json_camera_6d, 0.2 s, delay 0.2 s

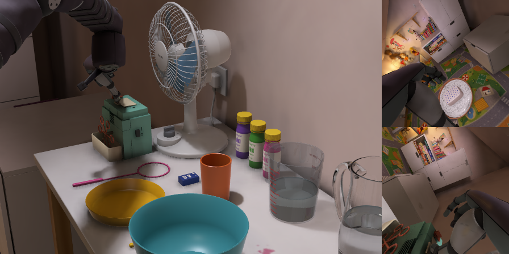R -223 -100 1590, 21 55 81, -64 -55 54, 40, tips 15 3 139, 15 81 141, 7 35 80, -9 32 70, -22 32 62. L -786 -119 1212, 1 92 39, 45 34 -82, 114, tips 15 24 137, 21 -109 141, 4 -109 141, -13 -110 136, -28 -111 118. Camera 1421, -2 -92 -40
{"right": {"position": [-0.223, -0.100, 1.590], "rotation": [-0.741, 0.627, -0.240, -0.638, -0.548, 0.541], "gripper": 0.040, "thumb": [0.015, 0.003, 0.139], "index": [0.015, 0.081, 0.141], "middle": [0.007, 0.035, 0.080], "ring": [-0.009, 0.032, 0.070], "little": [-0.022, 0.032, 0.062]}, "left": {"position": [-0.786, -0.119, 1.212], "rotation": [0.891, -0.191, 0.412, 0.454, 0.345, -0.821], "gripper": 0.114, "thumb": [0.015, 0.024, 0.137], "index": [0.021, -0.109, 0.141], "middle": [0.004, -0.109, 0.141], "ring": [-0.013, -0.110, 0.136], "little": [-0.028, -0.111, 0.118]}}

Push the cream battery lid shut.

{"right": {"position": [-0.223, -0.097, 1.591], "rotation": [-0.742, 0.627, -0.239, -0.638, -0.548, 0.541], "gripper": 0.040, "thumb": [0.015, 0.002, 0.139], "index": [0.015, 0.081, 0.141], "middle": [0.007, 0.035, 0.079], "ring": [-0.009, 0.032, 0.069], "little": [-0.022, 0.032, 0.062]}, "left": {"position": [-0.786, -0.119, 1.212], "rotation": [0.891, -0.192, 0.412, 0.454, 0.346, -0.821], "gripper": 0.114, "thumb": [0.015, 0.024, 0.137], "index": [0.021, -0.109, 0.141], "middle": [0.004, -0.109, 0.141], "ring": [-0.013, -0.110, 0.136], "little": [-0.028, -0.111, 0.118]}}
